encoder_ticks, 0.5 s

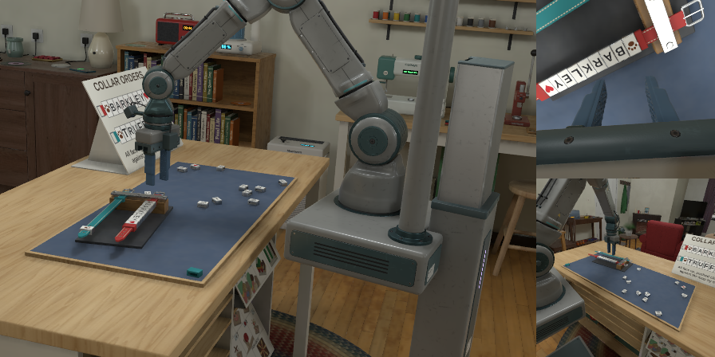R joints -6 33 19 105 -15 45 34, 512 173 126, 0 -1 -100, -3 -100 1, 42. Torso joints 517. Camera -403 1466 601, 42 -86 -28, -89 -45 6
1980,2429,2262,3240,1879,2560,2438,42,517

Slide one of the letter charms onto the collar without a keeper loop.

2009,2357,2102,3348,2005,2499,2883,42,516
